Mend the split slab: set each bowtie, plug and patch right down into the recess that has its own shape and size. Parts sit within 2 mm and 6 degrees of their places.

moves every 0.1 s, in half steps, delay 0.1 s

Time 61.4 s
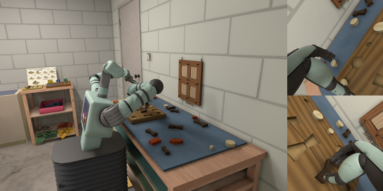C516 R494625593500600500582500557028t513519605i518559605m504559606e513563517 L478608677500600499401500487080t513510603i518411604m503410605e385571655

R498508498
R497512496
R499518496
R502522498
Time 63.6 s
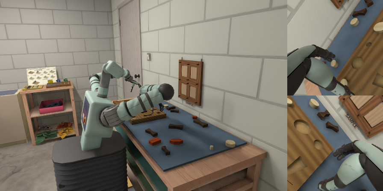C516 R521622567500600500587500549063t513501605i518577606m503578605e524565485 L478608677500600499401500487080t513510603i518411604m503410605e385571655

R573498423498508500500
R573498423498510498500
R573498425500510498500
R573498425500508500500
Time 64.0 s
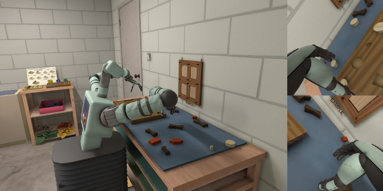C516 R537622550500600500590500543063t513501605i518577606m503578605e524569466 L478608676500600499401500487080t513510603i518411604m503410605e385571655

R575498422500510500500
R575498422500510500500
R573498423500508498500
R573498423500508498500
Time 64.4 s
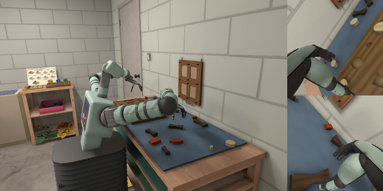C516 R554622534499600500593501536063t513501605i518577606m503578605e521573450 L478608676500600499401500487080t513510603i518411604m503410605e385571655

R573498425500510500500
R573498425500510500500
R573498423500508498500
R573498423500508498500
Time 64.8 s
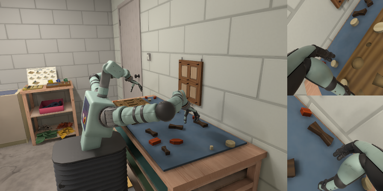C516 R571622517499600501595501530063t513501605i518577606m503577605e517575441 L478608676500600499401500487080t513510603i518411604m503410605e385571655

R573496423500510498500
R573496425500510498500e500502500
R573498425498510498500
R573498425500510500500
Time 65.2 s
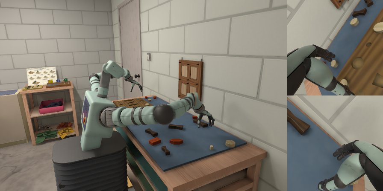C516 R587622500500600501597500523063t513501605i518577606m503577605e515577438 L478608676500600499401500487080t513510603i518411604m503410605e385571655

R573500425500508500500
R569504427500508498500
R564514433500508498500
R556524444500508498500
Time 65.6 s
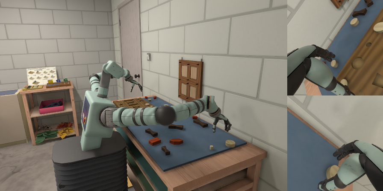C516 R604623483499600501599501517063t513501605i518577606m503577605e517580440 L478608676500600499401500487080t513510603i518411604m503410605e385571655

R536528465
R515526483
R503514493500502498500
R498502500
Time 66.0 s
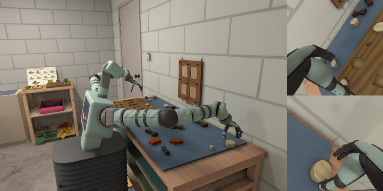C516 R613629474499600500599501514063t513501605i518577606m503577605e520584444 L478608676500600499401500487080t513510603i518411604m503410605e385571655

hold
R498498500
R498500500
R498510502498500500500
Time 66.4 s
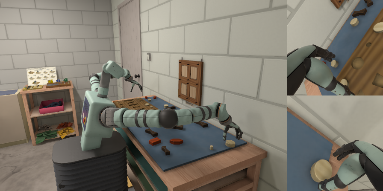C516 R613630474500600500599500513063t513501605i518577606m503577605e520585444 L478608676500600499401500487080t513510603i518411604m503410605e385571655

R499520504t500502500i500499500m500498500
R498524502t500503500m500499500
R496524501t500509500i500496500m500497500
R496514501t500504500m500495500
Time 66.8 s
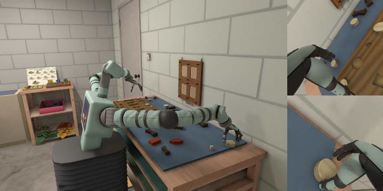C516 R613634474500600499599500513061t513503605i518577606m503576605e521586444 L478608676500600499401500487080t513510603i518411604m503410605e385571655

R498506498t500504500i500492500m500490500
R498502498t500504500i500491500m500495500
Ri500497500m500495500
Rt500504500i500496500m500496500
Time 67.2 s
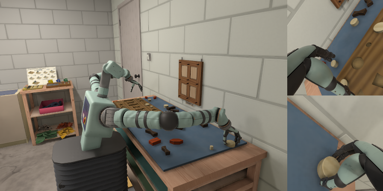C516 R613637475500600500599500513048t513508605i518569606m503569605e521588444 L478608676500600499401500487080t513510603i518411604m503410605e385571655

Rm500499500
Rt501511499i500491499m500497500
Rt501519497i499488498m500495499
Rt501520497i499487498m500494499
Rt501522496i499485497m500492498
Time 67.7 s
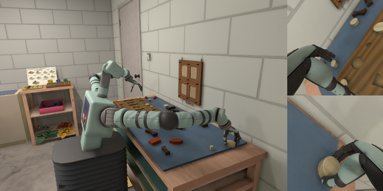C516 R613637475500600499599500513042t513512604i518566606m503567605e521588444 L478608676500600499401500487080t513510603i518411604m503410605e385571655

R498496500t501520496
Rt501519497i500486498
Rt501518497i500488498m501494499
Rt501517497i500489498
Rt501515497i499490498m500495499
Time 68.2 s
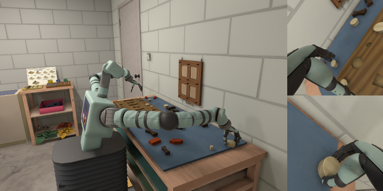C516 R613637475500600499599500513042t512511605i518566605m504566605e521588444 L478608676500600499401500487080t513510603i518411604m503410605e385571655

Rt501514498
R496486501i499491499
R496464501
R486444513500498500500
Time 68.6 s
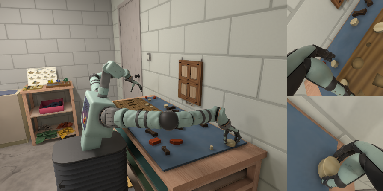C516 R613635475500600499599500513042t512511604i518566605m503566605e521587444 L478608676500600499401500487080t513510603i518411604m503410605e385571655

R468432537500496500500i500490498e493468497
R454442558500496500500e489462496
R443464572500496500500e493474497
R438484579500494500500e496486499
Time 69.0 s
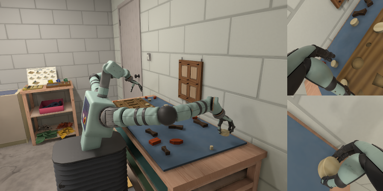C516 R606623485500600499599500515042t512511604i518566605m503566605e519580443 L478608676500600499401500487080t513510603i518411604m503410605e385571655

R437496584500494500500t502515498i499490499e501490506
R437496584500494502500
R435498584
R435498584502496502500t501516498
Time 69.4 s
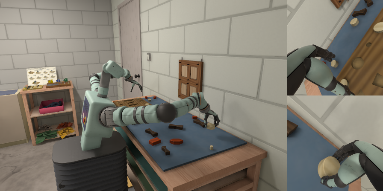C516 R592622503500600499598500519042t513511604i518566605m503566605e518577443 L478608676500600499401500487080t513510603i518411604m503410605e385571655

R436498582502494500500
R436498582500494500500
R436496582500494502500
R436496582500494502500t500515498e518486550
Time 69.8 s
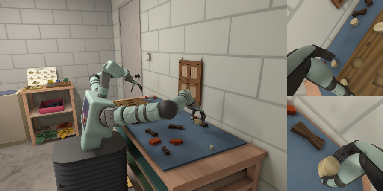C516 R578622522501600499597500523042t513511604i518566605m503566605e521575448 L478608676500600499401500487080t513510603i518411604m503410605e385571655

R436496582
R436496582500496500500
R436496582500494500500
R436498582502494502500
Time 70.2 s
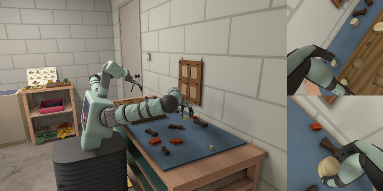C516 R564622541500600499597500526042t513511604i518566605m503566605e524572460 L478608677500600499401500487080t513510603i518411604m503410605e385571655

R436498580502494502500
R436496580500494500500
R436498582500494500500
R436498582
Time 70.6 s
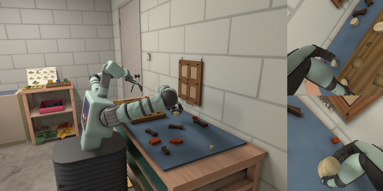C516 R550622560500600499595500530042t513511604i518566605m503566605e526570475 L478608677500600499401500487080t513510603i518411604m503410605e385571655

R438496579502496500500
R438496579502494500500
R436496580502494500500
R436498580500494502500
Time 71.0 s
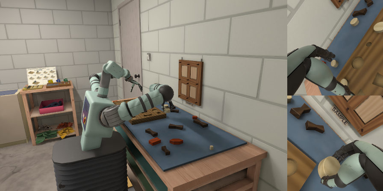C516 R537622578500600499594500534042t513511604i518566605m503566605e524568494 L478608677500600499401500487080t513510603i518411604m503410605e385571655

R436498582
R440500577502496500500
R444504570502494500500
R455510553502496500500
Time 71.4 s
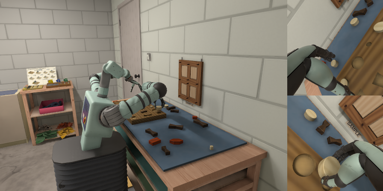C516 R523623597500600499593501537042t513511604i518566605m503566605e517568513 L478608677500600499401500487080t513510603i518411604m503410605e385571655

R474514532
R487512515
Rt500514498i500491499m501495499
hold
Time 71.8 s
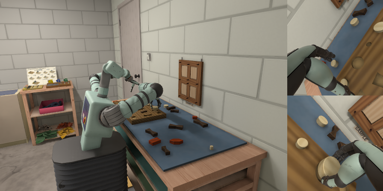C516 R518626604500600499593500538042t513511604i518566605m503566605e513570522 L478608677500600499401500487080t513510603i518411604m503410605e385571655

hold
hold
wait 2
R501498496
hold
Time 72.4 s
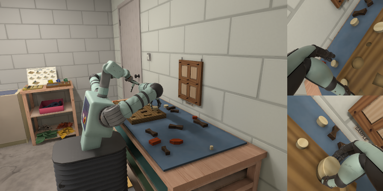C516 R518626604500600499592500538042t512511604i518566605m504566605e513570522 L478608677500600499401500487080t513510603i518411604m503410605e385571655

R499496496
Rt501513498
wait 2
R497502494
R495506493t501515498
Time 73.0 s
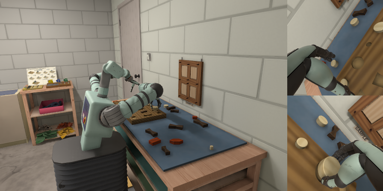C516 R518626603500600499592500538042t512511604i518566605m504566605e513570522 L478608677500600499401500487080t513510603i518411604m503410605e385571655

R495506495
R497504496
R500506498
R500508498
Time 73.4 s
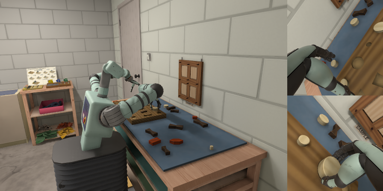C516 R517628603500600499592500538042t512511604i518566605m504566605e513571522 L478608677500600499401500487080t513510603i518411604m503410605e385571655

R497508496
R497508496
R499506496
hold
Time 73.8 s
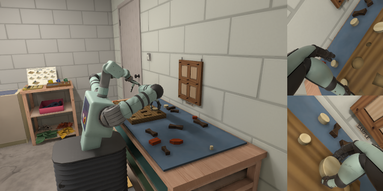C516 R518630603500600500593500538042t512511604i518566605m504566605e513572522 L478608677500600499401500487080t513510603i518411604m503410605e385571655

hold
R500502498t501507500i499495500m500497500
R500498498t500501500i500500501m500499500
R500494498t500499500i500501500m500501500
R500490498t500499500i500502500m500502500
R499480496t500499500i500502500m500503500
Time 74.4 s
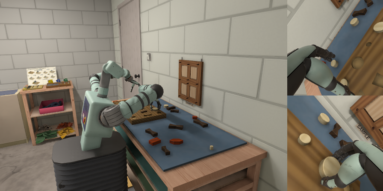C516 R518629603500600499592500538045t512509604i518567606m504567605e513572522 L478608677500600499401500487080t513510603i518411604m503410605e385571655

R499472496t500501500i500496499m500497500
R497476496i500494499m500495500
R498484498502500500500
Ri500495500m500495500
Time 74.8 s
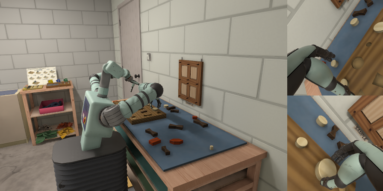C516 R518625603500600499592500538043t512509604i518564605m504566605e513570521 L478608677500600499401500487080t513510603i518411604m503410605e385571655

Ri500496500m500495500
R499496496t500502500i499500500m499500500
Rt501518498i499492498m500496499
R497498496t500503500i500499500m500498500
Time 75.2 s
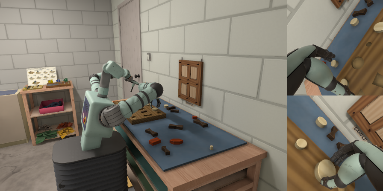C516 R518625603500600500592500538038t512510604i518560605m504561605e513569521 L478608677500600499401500487080t513510603i518411604m503410605e385571655

R497502496t500505500
R500506498t500505499i500499500m500499500
R500508498t502521495i500488497m500494498
R500510498t500500501i500501500m500500501
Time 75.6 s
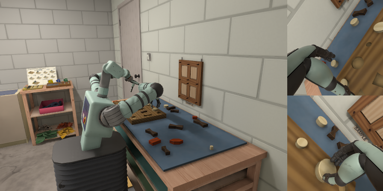C516 R518626603500600500592500538027t513519604i518558605m504559605e513570521 L478608677500600499401500487080t513510603i518411604m503410605e385571655

R499514496t501507499i500497500m500497500
R499518496t501512496i500494498m500496499
R502518498t500508497i500495498m500498499
R500520498t500501500i500499500m500501500
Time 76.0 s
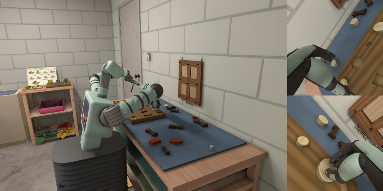C516 R518627603501600501593499538010t514531602i518552604m504554604e513571521 L478608676500600499401500487080t513510603i518411604m503410605e385571655

R495522497t499485504i500510503m500507503
Rt499484504i500512504m500509504
Rt498481504i500514504m500510504
Rt498481504i500514504m500510504
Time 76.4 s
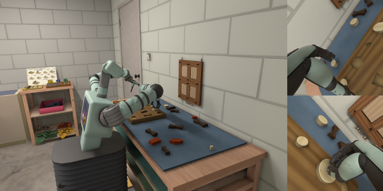C516 R518628603501600501593498538008t514532601i518551603m504554603e514571522 L478608676500600499401500487080t513510603i518411604m503410605e385571655

Rt498481503i500514503
R503520495t498480503i500517503m500511503
R506498489t498478502i500520502m500513503
R513474473t498480502
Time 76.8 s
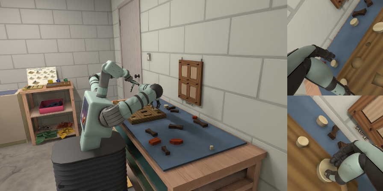C516 R518627603501600501592499538020t514524603i517555605m504558605e514571521 L478608676500600499401500487080t513510603i518411604m503410605e385571655

R526466444t499493501i500505500m499505501
R532470414t501507500i500493499m500496499
R538482403t501511499i500490499m500493498
R544492402t501509499
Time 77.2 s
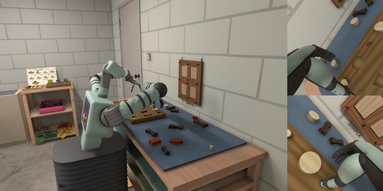C516 R524623592500600501592499538047t512508605i518569606m503567607e519567510 L478609677500600499401500487080t513510603i518411604m503410605e385571655

R546498403
R546500403
R545500404i500499500
R544496402
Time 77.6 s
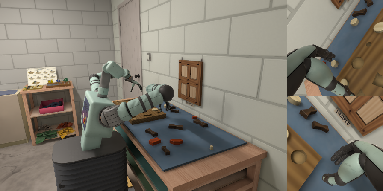C516 R533622571500600501592499538032t513517605i517562605m503561605e525567488 L478608677500600499401500487080t513510603i518411604m503410605e385571655

R544496402
R544498402
R543498404
R543498406
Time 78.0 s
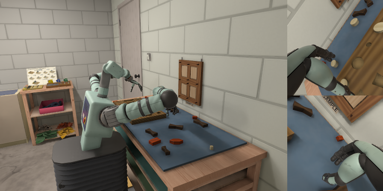C516 R543622550500600501592499538031t513517604i517561605m503561605e524569465 L478608676500600499401500487080t513510603i518411604m503410605e385571655

R545498406
R545498404
R545498404
R545498404
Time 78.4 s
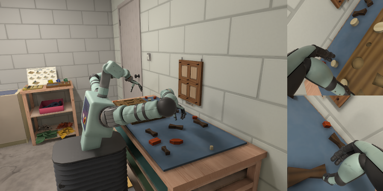C516 R553622529500600501592500538031t513517604i517561605m503561605e518573445 L478608676500600499401500487080t513510603i518411604m503410605e385571655

R543498404e458502441
R543498406e460500451
R545496406
R545498406
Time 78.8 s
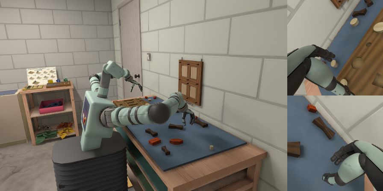C516 R563622508500600501592500538031t513517604i517561605m503561605e508574431 L478608676500600499401500487080t513510603i518411604m503410605e385572655

R543498404
R543498406
R545500406
R543506408
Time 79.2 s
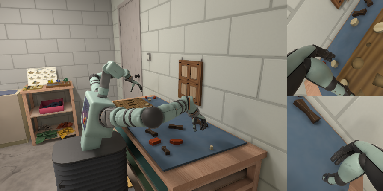C516 R573622487500600501592500538031t513517604i517561605m503561605e501575423 L478608676500600499401500487080t513510603i518411604m503410605e385572655

R539514415
R531522429
R520528453
R510526476
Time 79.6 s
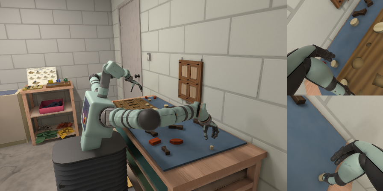C516 R582626468500600501592500538031t513517604i517561605m503561605e498576421 L478608676500600499401500487080t513510603i518411604m503410605e385572655

R502514491
hold
hold
hold
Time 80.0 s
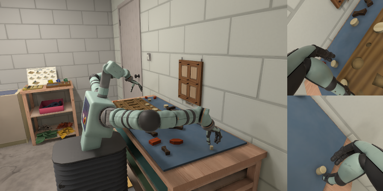C516 R584630465500600500592500538031t513517604i517561605m503561605e498577421 L478608676500600499401500487080t513510603i518411604m503410605e385572655

hold
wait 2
R496498503
hold
hold
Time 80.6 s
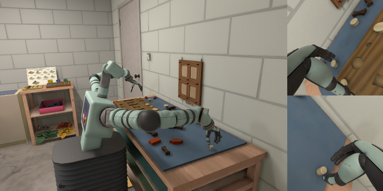C516 R584630465500600500592500538031t513517604i517561605m503561605e498577421 L478608676500600499401500487080t513510603i518411604m503410605e385572655

hold
R498508500500498500500
R496520501t500502500i500498500m500498500
R496524499t500504500i500497500m500499500
R498522498t500502500m500498500
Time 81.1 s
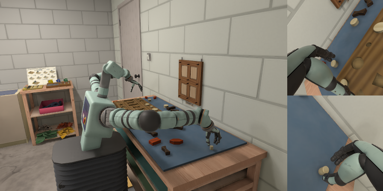C516 R583632466500600500592500539031t513517604i517561605m504561605e498577421 L478608676500600499401500487080t513510603i518411604m503410605e385572655

R498516500t500506500i500495500m500493500
R498508500i500495500m500492500
Ri500495500m500495500
Rt500504500i500495500m500495500
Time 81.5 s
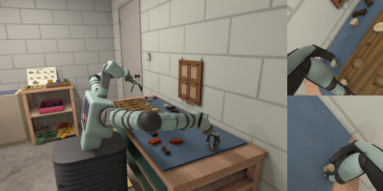C516 R583637466500600500592500539020t513523605i517555605m504555605e499578421 L478608676500600499401500487080t513510603i518411604m503410605e385572655

Rt500504500
Rt500502500m500499500
Rt500505498i500496498m500499499
hold
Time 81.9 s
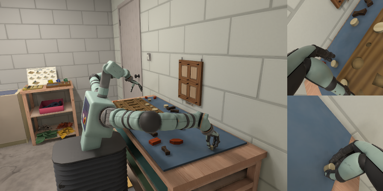C516 R583637466500600500592500539013t513526605i517552606m504551605e499578421 L478608676500600499401500487080t513510603i518411604m503410605e385572655

R498494500t500505499i500496499m500498500
R498474500
R495452505
R485438527t501506499i500495499m500499499
